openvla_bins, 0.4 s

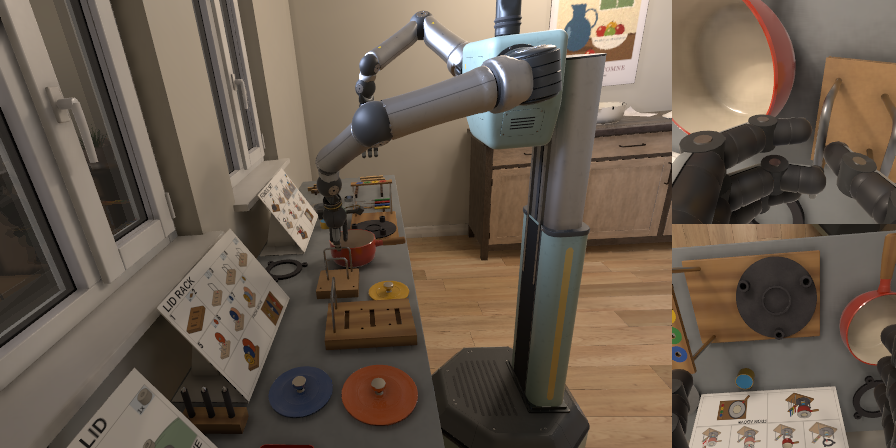R 135 -295 1513, 11 92 37, -9 38 -92, 126, tips 0 -75 145, 23 74 147, 0 74 147, -23 74 147. L 11 51 1306, 13 73 67, -4 68 -73, 4, tips 0 38 145, 23 7 134, 0 16 119, -23 7 134. Base. Camera 686, -11 -92 -37

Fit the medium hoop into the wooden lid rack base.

128 128 128 128 128 128 255 128 128 128 128 128 128 128 128 128 128 128 128 130 145 135 127 127 128 7 128 128 128 128 128 128 128 128 128 128 128 128 128 128 128
